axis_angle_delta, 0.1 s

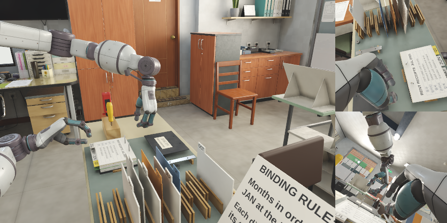R 432 298 926, 81 29 -51, 47 19 86, 14, tips 21 40 153, 34 75 155, 9 75 155. L 637 441 932, -43 29 -86, -47 73 49, 18, tips 21 -39 153, 30 -77 154, 6 -77 155. Base. Camera 751 -590 1351, 2 94 -34, 100 -2 -2

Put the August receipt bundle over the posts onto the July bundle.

right position: 2.4 -2.6 4.5; rotation: 0.63 -0.69 -0.36 0.7; gripper: 1.4; thumb: 0.0 0.0 0.0; index: 0.0 0.0 0.0; middle: 0.0 0.1 0.0
left position: 0.0 0.0 -0.1; thumb: 0.0 0.1 0.0; index: 0.0 0.0 0.0; middle: 0.0 -0.1 0.0
base: 0.0 0.0 0.0
